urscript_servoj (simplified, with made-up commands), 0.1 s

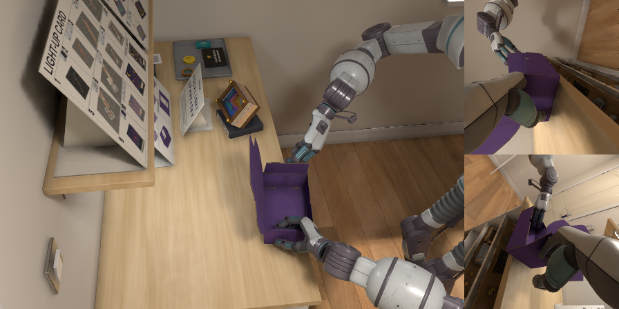R joints 43 57 -44 130 33 -47 -15, 596 -156 917, 57 -11 -82, 34 93 12, 44, tips 21 26 154, 30 90 154, 5 90 154. L joints 43 47 -44 103 93 -31 -106, 687 111 832, 73 -29 -62, 25 96 -16, 6, tips 19 -52 152, 30 -78 154, 6 -78 155. Torso joints 502. Base. Camera 945 945 2063, -9 -70 -71, -99 12 1
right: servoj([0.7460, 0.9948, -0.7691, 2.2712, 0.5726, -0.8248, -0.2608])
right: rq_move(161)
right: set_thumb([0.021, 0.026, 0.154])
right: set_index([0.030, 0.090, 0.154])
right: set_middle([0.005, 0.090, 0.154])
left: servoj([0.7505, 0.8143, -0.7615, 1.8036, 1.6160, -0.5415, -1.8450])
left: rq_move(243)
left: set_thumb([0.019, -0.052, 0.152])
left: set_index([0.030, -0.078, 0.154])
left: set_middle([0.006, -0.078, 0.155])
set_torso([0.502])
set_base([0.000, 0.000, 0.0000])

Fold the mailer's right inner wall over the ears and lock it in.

right: servoj([0.8597, 0.9285, -0.8233, 2.2180, 0.7032, -0.8919, -0.3385])
right: set_thumb([0.021, 0.025, 0.153])
right: set_index([0.030, 0.090, 0.155])
left: servoj([0.6989, 0.7903, -0.7351, 1.7855, 1.6679, -0.4985, -2.0007])
left: rq_move(255)
left: set_thumb([0.022, -0.058, 0.150])
left: set_index([0.030, -0.076, 0.153])
left: set_middle([0.006, -0.076, 0.154])
set_torso([0.500])
set_base([0.000, 0.000, 0.0002])
